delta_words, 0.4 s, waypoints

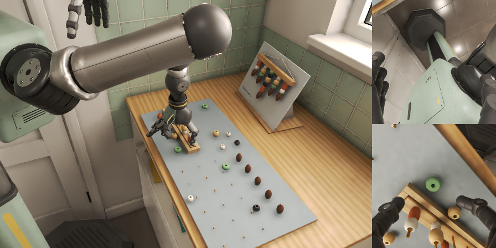R -21 665 744, 0 100 0, -95 0 30, 71, tips 0 -51 145, 23 102 129, 0 38 140, -23 102 129. L -243 247 692, -16 98 -14, -12 -16 -98, 126, tips 0 76 145, 23 -74 147, 0 -74 147, -23 -74 147. Camera 728, 1 63 78, 100 -1 0

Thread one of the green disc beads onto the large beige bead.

R left 9 down 15 near 3 cw 17 close 18t500514489i500500500m500494491 L away 1 tipaway 0
